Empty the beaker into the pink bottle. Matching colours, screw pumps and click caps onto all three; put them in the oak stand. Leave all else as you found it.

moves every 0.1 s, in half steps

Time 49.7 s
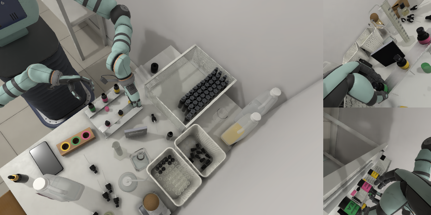C566 R439708357567530432571500570054t513506604i520572605m505573605e331705335 L492705346500600500436500576015t513476605i520449606m505448606e472673437

Lm500504498
hold
hold
L496482499
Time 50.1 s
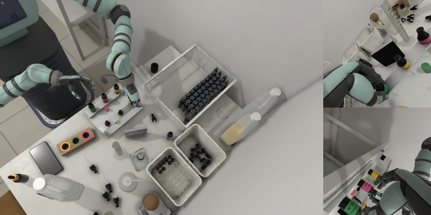C566 R439708357567530432571500570054t513506604i520572605m505573605e331705335 L492705346500600500436500576014t513476605i520450605m506449605e472673437

L496464499
L497444500
L499426501
L496418502
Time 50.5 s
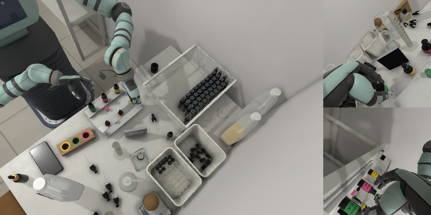C566 R439708357567530432571500570054t513506604i520572605m505573605e331705335 L492694346501600500436500576014t513476605i520450605m506449605e475668436

L487420499
L456448498500498500500
L421478498500496500500
L402492498500494500500t501490498
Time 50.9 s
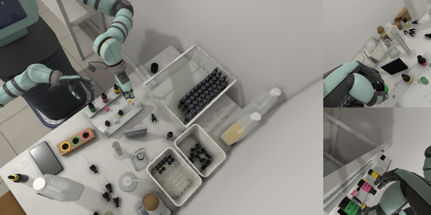C566 R439708357567530432571500570054t513506604i520572605m505573605e331705335 L485683346501600500435500576014t513476605i520450605m506449605e476663434

L399496495501494501500t502489497
L396498493501496501500t502488497i499506498m499505498
L398498491500496500500
L406500491500494500500t501488497
